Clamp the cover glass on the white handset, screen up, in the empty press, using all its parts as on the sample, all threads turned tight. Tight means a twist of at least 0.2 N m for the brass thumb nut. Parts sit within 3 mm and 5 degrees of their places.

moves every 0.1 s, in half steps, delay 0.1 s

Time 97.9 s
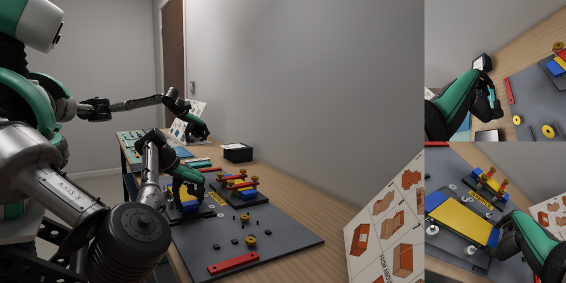C513 R485590419502600498592499540030t515515624i515575625m507545563r490542556l478542551e472558326 L486566507502600500417501444016t517475606i517431608m506457574r490460566l478460560e382532515

Rt500499500i500501500
Rt500499500i500502500
R500500500t500497500i500503500
Rt500496500i500505500m500499504r500500503l501498502
Rt500498500m500498507r500499504l500499503
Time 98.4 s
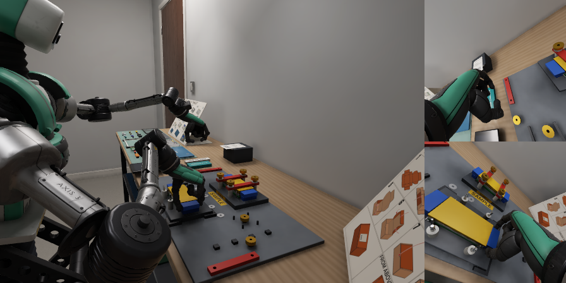C513 R485590419502600498592499540035t515512624i515579625m507545563r490542556l478542551e472558326 L486566507502600500417501444016t517475606i517431608m506457574r490460566l478460560e382532515

R501496497m500498508r500497505l501498506 L501502502500496500500
R506474490500494500500t500501500m499500506r500499505l500499504 L511514507500470500500
R514454476500486500500m499501504r500500504 L521530513500442500500
R529452451501472502500m500501503r500501503l500500502 L527538514500428500500
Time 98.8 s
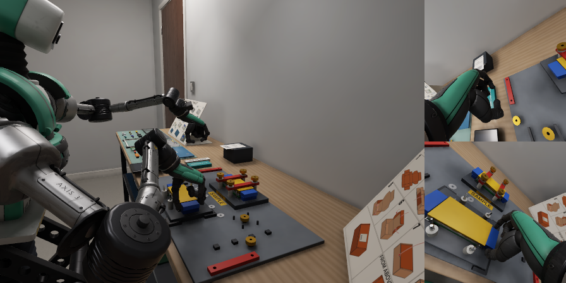C513 R486586417502600498590499543037t515511624i515582625m506543572r490540563l478539557e472555322 L487568508502600500426501433016t517475606i517431608m506457574r490460566l478460560e388534513

R542462429499460503500r500500502 L527538514500426500500
R546468420498452501500r500500502 L527538514500426500500e577512462
R546470420500452500500l501500501 L524540514501426502500e579510456
R548470419501452502500 L521542513501426502500e577512450
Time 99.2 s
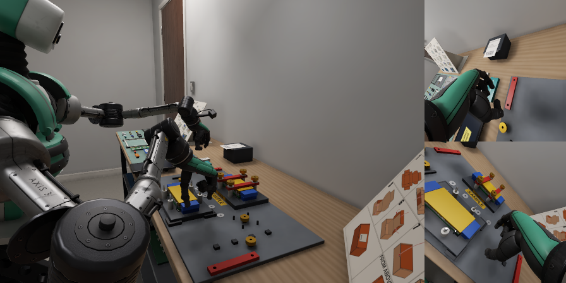C513 R495579403502600498574500567037t515511624i515582625m506544574r490541565l478539558e467543300 L493576511501600499471500404016t517475606i517431608m506457574r490460566l478460560e403537505

R549472418501452502500l500500501 L519544512500426500500e576512444
R550470420501452502500 L518544510500426500500
R550472420501452502500 L514548508500430500500
R549472418501450502500 L509562504501454502500
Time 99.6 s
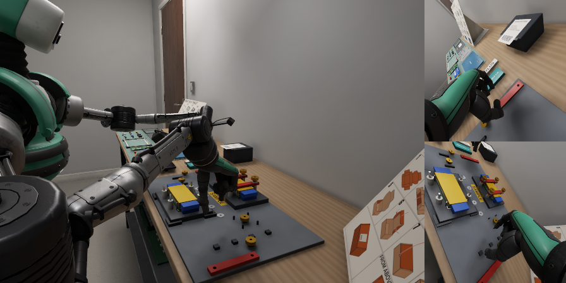C513 R505572386501600499547500588037t515511624i515582625m506544574r490541566l478539559e458530287 L497586514501600499524499403016t517475606i517431608m506457574r490460566l478460560e419539492

R549472421500452500500 L505568504
R541474432500456500500 L502546503502496499500
R532478444500464500500
R518486467500478500500 L500500500
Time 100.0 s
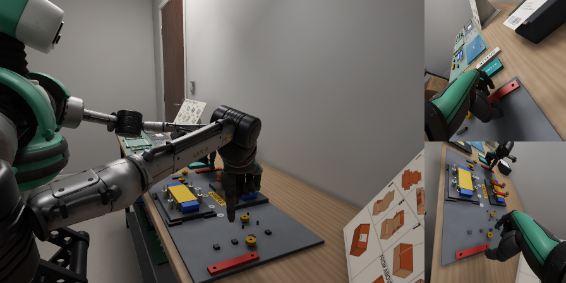C513 R515567370501600500516500599037t515511624i515582625m506544574r490541566l478539559e456528285 L498597514501600500538500408016t517475606i517431608m506457574r490460566l478460560e422542487

R505496488500492500500
R500500500
hold
L498502501
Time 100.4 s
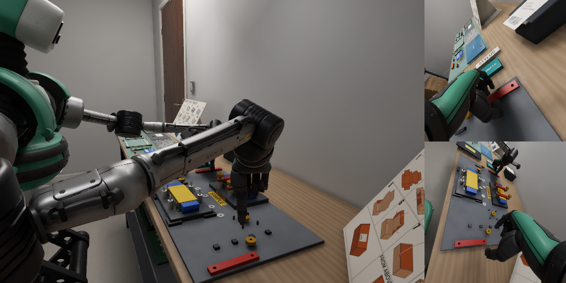C513 R516566367501600501510499600037t515511624i515582625m506544574r490541566l478539559e456528286 L498597514501600500538500408016t517475606i517431608m506457574r490460566l478460560e422542487

L497510502500502500500
L497518502500504500500
L497520502
L499516503
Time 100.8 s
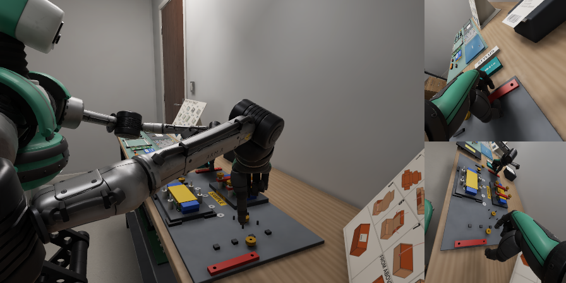C513 R516566367501600500510499600037t515511624i515582625m506544574r490541566l478539559e456528286 L497600514501600500536500407016t517475606i517431608m506457574r490460566l478460560e421544487

hold
L500502500
hold
Lt501495500i501505500
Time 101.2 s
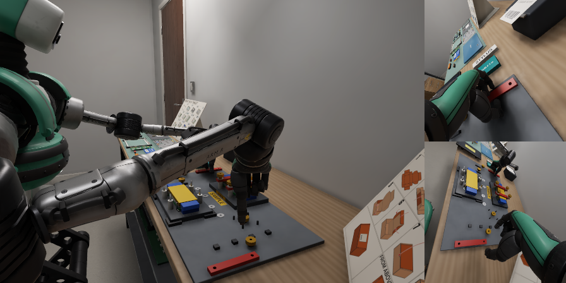C513 R516566367501600500510500600037t515511624i515582625m506544574r490541566l478539559e456528286 L497601515501600500536500407016t517475606i517431608m506457574r490460566l478460560e421544487

hold
Li500505500
Lt500498500i500505500
Li500505500
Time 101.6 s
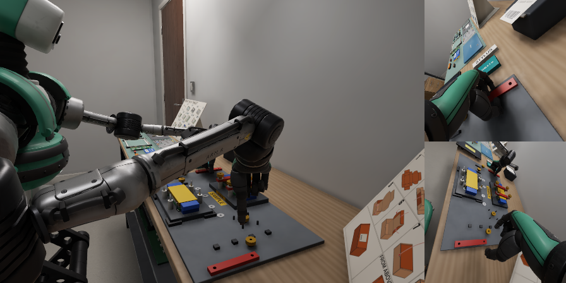C513 R516566367501600500510500600037t515511624i515582625m506544574r490541566l478539559e456528286 L497601515501600500536500407008t518470607i518436608m506457574r490460566l478460560e421544487

Lt499504500i500503500
Lt500501499i500502499r500500499
Lt501497498i501503498m501500497r500500497l501500498
Lt501495498i501504497
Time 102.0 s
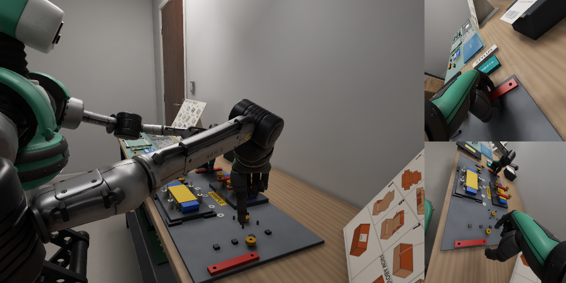C513 R516566367501600500510500600037t515511624i515582625m506544574r490541566l478539559e456528286 L497601515501600500536500407008t518471606i518438608m506457573r490460565l479460559e421544487

Lt500495499i501505498m500500497r500500497l501500497
Lt500495499i501506498m500500497r500500497
Lm500500497r500500497l500500498
Lm500500497r500500497l500500498
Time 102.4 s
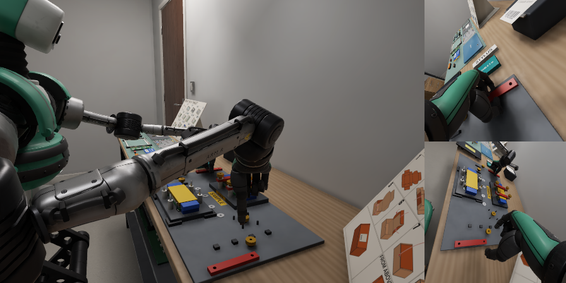C513 R516566367501600500510499600037t515511624i515582625m506544574r490541566l478539559e456528286 L497601515501600500536500407007t518469606i518439608m506457569r490460562l479460556e421544487

Lm500500497r500500497l500500498
hold
Ri500501500 Lm500500497r500499497l500499498
Rt500495501i500507501
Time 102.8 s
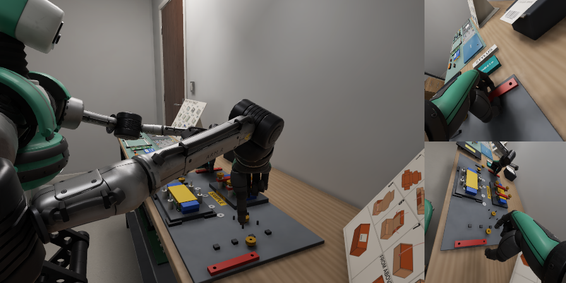C513 R516566367501600500510500600037t515511624i515582625m506544574r490541566l478539559e456528286 L497601515501600500536500407006t518469607i518438608m506457566r490460559l479460554e421544487

Rt500486500i500515500
Rt500480499i500519499 Lm500499498r500499499l500499498
Rt500482498i500516498
hold
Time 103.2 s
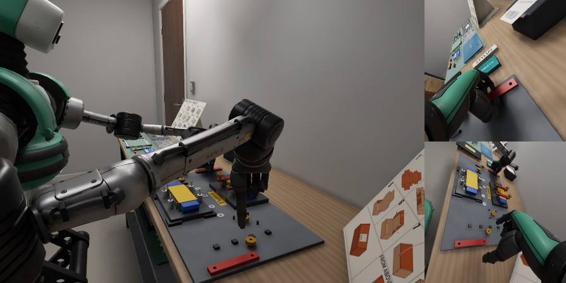C513 R516566367501600500510499600066t515492624i515602625m506544574r490541566l478539559e456528286 L497601515501600500536500407007t518469607i518438608m506456563r490459557l478459551e421544487

Lm500499499r499499499
hold
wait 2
Rt500508502i500490502 L500496500
Rt500514501i500485501 L499490498500502500500
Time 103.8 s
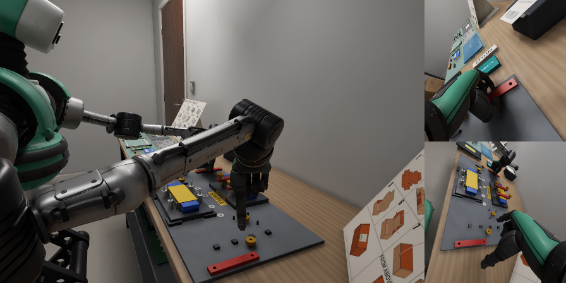C513 R516566367501600500510500600069t515489623i515603624m506544574r490541566l478539559e456528286 L497601515501600500536500407007t518469607i518438608m506455562r490458556l478458551e421544487

Rt500515500i500484496 L497476488500510500500
Rt500511496i500487490 L497464474500524500500
Rt500509491i501488484 L493464456500542500500e461498544
Rt501511483i501489487 L488472444501558502500e451500547
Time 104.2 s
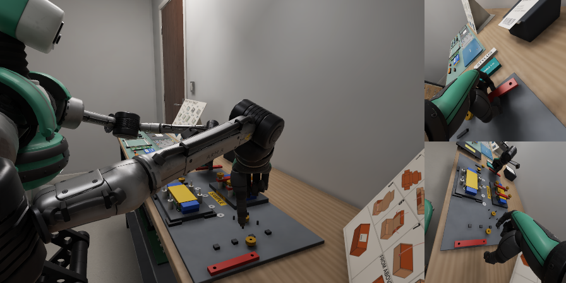C513 R516566367501600500510499600041t515507621i515581615m506544574r490541566l478539559e456528286 L497595509501600500520500402007t518469607i518438608m506455562r490458556l478458551e416544493

Rt501510486i501490493 L487480438501566502500e449500544
Rt501511491i501492498 L488482435500566500500e453496539
Rt501510497 L488484435498566501500
Rt500502499 L489484437498566501500
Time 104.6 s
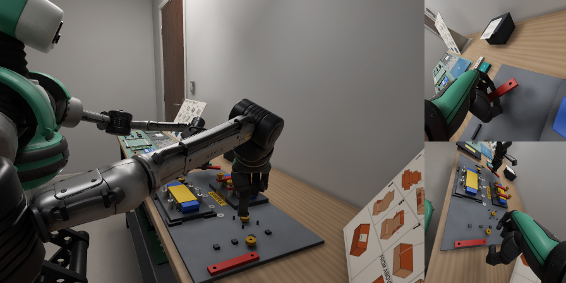C513 R516566367501600500510499600021t517521607i517570608m506544574r490541566l478539559e456528286 L494591496501600501472501404007t518469607i518438608m506455562r490458556l478458551e406543502

Rt500502499i501495499m500500498r500500498l501500498 L490484436498566501500
Ri500499500m499500500r500499500l501500500 L489484434500566500500
Rt500502500m500500501 L488484435500566500500
Ri499500500m500500501r500500501 L489484437500566500500
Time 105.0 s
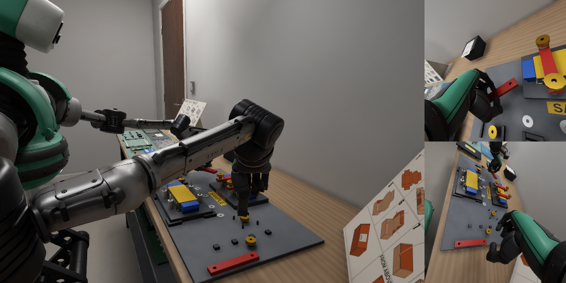C513 R516566367501600500510499600018t517523606i517568607m506544574r490540566l479539559e456528286 L491588482501600501431501428007t518469607i518438608m506455562r490458556l478458551e398542506

Rt500503500i500496499m500500498r500501499l500500499 L489484437498566501500e475484517
Rt501502500i500501500m499500500r500501500l500500501 L490484436498566501500
Rm500500501r500500501l500500501 L490482436498566501500
L489484437500566500500
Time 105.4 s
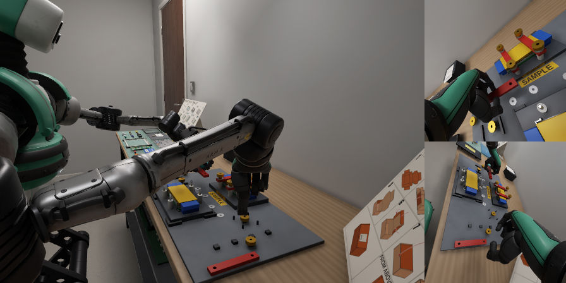C513 R516566367501600500510500600016t517525606i517568607m506544574r490541566l479539560e456528286 L489584468500600500405500469007t518469607i518438608m506455562r490458556l478458551e394540509

L489482437500566500500
L489482437498566501500
L490482436498568501500
L490484436498568501500e512488500
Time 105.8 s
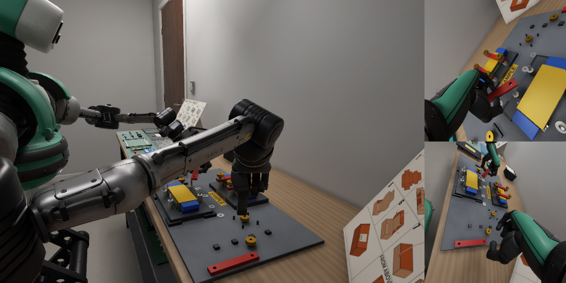C513 R516566367501600500510500600016t518525606i517569607m506544575r490540566l479539560e456528286 L486581455501600500402501517007t518469607i518438608m506455562r490458556l478458551e393539510

L490484436500566500500e519488496
L488484435498566501500
L488482435498566501500
L488486435498566501500
